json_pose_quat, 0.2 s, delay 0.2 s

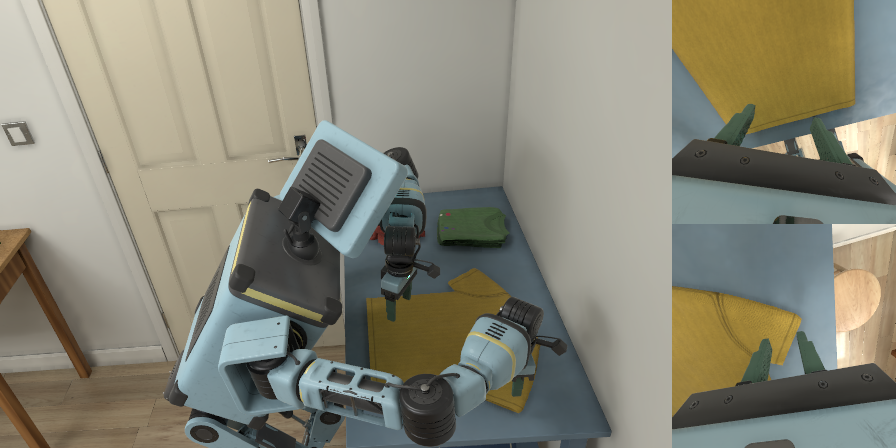R 597 -184 69, 0 -1 -100, 0 -100 1, 36. L 354 31 133, -5 1 -100, -51 -86 2, 78. Base. Camera 313 -1046 1157, -7 82 -57, 99 1 -11
{"right": {"position": [0.597, -0.184, 0.069], "rotation": [0.003, 1.000, -0.002, -0.001], "gripper": 0.036}, "left": {"position": [0.354, 0.031, 0.133], "rotation": [0.004, 0.964, -0.265, -0.026], "gripper": 0.078}, "base": [0.000, 0.000, 0.000]}

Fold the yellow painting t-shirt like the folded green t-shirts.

{"right": {"position": [0.596, -0.183, 0.065]}, "left": {"position": [0.355, -0.002, 0.106], "rotation": [0.007, 0.924, -0.383, -0.011], "gripper": 0.065}}
